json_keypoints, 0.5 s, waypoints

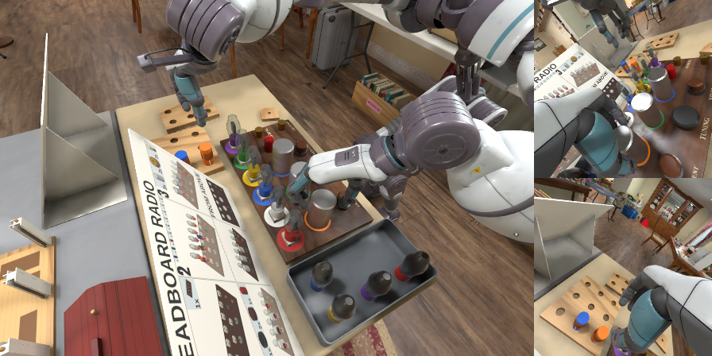R 915 91 195, -1 0 -100, 22 -97 0, 47, tips 22 24 153, 30 91 155, 5 92 155. L 701 358 107, -1 0 -100, -89 46 0, 64, tips 21 -16 153, 30 -100 155, 5 -100 155. Camera 921 612 562, -21 -59 -78, -95 33 1
{"right": {"points": [915.4, 91.2, 314.8, 907.3, 123.2, 194.7, 922.2, 58.0, 194.9], "thumb": [21.5, 24.5, 153.1], "index": [30.2, 91.3, 154.7], "middle": [5.4, 92.2, 154.8]}, "left": {"points": [701.6, 357.7, 226.9, 664.0, 377.2, 107.2, 738.0, 338.4, 106.7], "thumb": [21.1, -15.9, 153.3], "index": [30.2, -99.8, 154.6], "middle": [5.2, -99.9, 154.8]}}

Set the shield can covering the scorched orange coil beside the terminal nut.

{"right": {"points": [915.3, 90.9, 315.0, 907.2, 123.0, 194.8, 922.1, 57.7, 195.1], "thumb": [21.5, 24.0, 153.1], "index": [30.2, 92.1, 154.7], "middle": [5.5, 92.4, 154.7]}, "left": {"points": [701.4, 357.5, 224.7, 669.8, 374.0, 104.8, 732.2, 341.2, 104.6], "thumb": [21.1, -23.9, 153.3], "index": [30.2, -94.8, 154.6], "middle": [6.2, -93.9, 154.8]}}
